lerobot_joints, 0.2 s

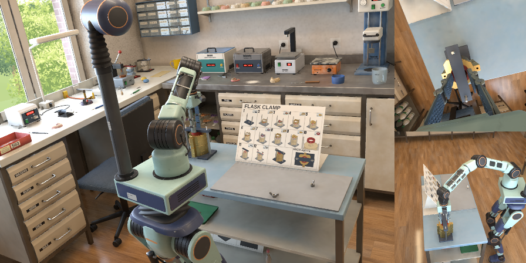R joints -19 59 30 58 -28 69 -53, 578 347 164, -1 -1 -100, -99 -16 1, 43. Torso joints 413. Base. Camera -885 -972 893, 69 62 -36, 62 -77 -13
{"j1.pos": -18.6, "j2.pos": 59.4, "j3.pos": 29.7, "j4.pos": 58.3, "j5.pos": -27.5, "j6.pos": 68.9, "j7.pos": -53.5, "grip.pos": 31, "t1.pos": 413.2, "forward.pos": 0.0, "left.pos": 0.0, "turn_left.pos": 0.0}

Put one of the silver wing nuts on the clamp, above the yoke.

{"j1.pos": -17.8, "j2.pos": 57.3, "j3.pos": 30.2, "j4.pos": 58.8, "j5.pos": -26.9, "j6.pos": 70.5, "j7.pos": -54.1, "grip.pos": 31, "t1.pos": 413.3, "forward.pos": 0.0, "left.pos": 0.0, "turn_left.pos": 0.0}
